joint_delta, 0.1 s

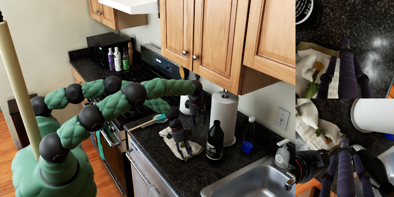R joints -2 57 4 51 -16 54 -81, 774 -154 201, 26 12 -96, 96 -6 26, 43. L joints -19 81 -2 55 6 38 -34, 675 -187 38, 10 -44 -89, -73 -64 23, 42. Torso joints 370. Camera -7 -1103 1027, 39 78 -49, 88 -48 -5

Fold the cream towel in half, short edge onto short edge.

L505518504488502490492500
